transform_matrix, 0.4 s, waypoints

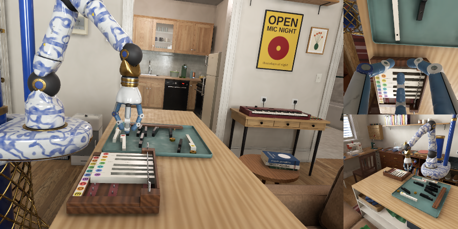R 392 -153 977, -1 2 -100, 88 -48 -2, 30, tips 0 -23 146, 20 12 146, -19 11 146. Base. Camera 431 -933 1209, 14 97 -22, 99 -13 8
matrix: 0.482 0.876 -0.009 0.392 0.876 -0.481 0.017 -0.153 0.011 -0.016 -1.000 0.977; gripper: 0.030; thumb: 0.000 -0.023 0.146; index: 0.020 0.012 0.146; middle: -0.019 0.011 0.146
base: 0.000 0.000 0.000

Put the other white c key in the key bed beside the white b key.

matrix: -0.038 0.999 0.004 0.383 0.999 0.038 -0.001 -0.042 -0.001 0.004 -1.000 0.969; thumb: 0.000 -0.023 0.147
